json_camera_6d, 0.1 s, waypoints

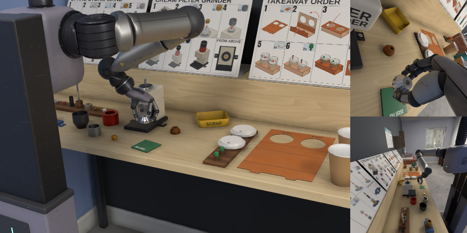R -98 6 1492, 5 94 35, 100 -6 3, 29, tips 12 18 104, 20 59 105, 4 59 105, -8 34 49. Base. Camera 603, -5 -94 -35
{"arm": {"position": [-0.098, 0.006, 1.492], "rotation": [-0.055, -0.348, 0.936, 0.997, -0.065, 0.034], "gripper": 0.029, "thumb": [0.012, 0.018, 0.104], "index": [0.020, 0.059, 0.105], "middle": [0.004, 0.059, 0.105], "ring": [-0.008, 0.034, 0.049]}, "base": [0.000, 0.000, 0.000]}

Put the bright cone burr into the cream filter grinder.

{"arm": {"position": [-0.102, -0.106, 1.535], "rotation": [-0.107, -0.344, 0.933, 0.993, -0.082, 0.084], "gripper": 0.014, "thumb": [0.014, 0.034, 0.101], "index": [0.019, 0.051, 0.104], "middle": [0.005, 0.053, 0.102], "ring": [-0.008, 0.034, 0.048]}, "base": [0.000, 0.001, 0.001]}
